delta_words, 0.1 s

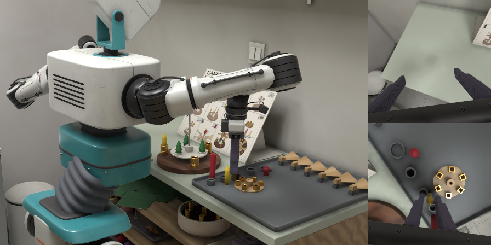R 169 571 1465, 0 100 0, -7 0 -100, 28. L -286 460 1931, 24 87 44, 88 0 -48, 128. Base. Camera 618, 1 28 96, 100 -2 0

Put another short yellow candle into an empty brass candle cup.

R right 0 tipaway 1 close 6 B500500500
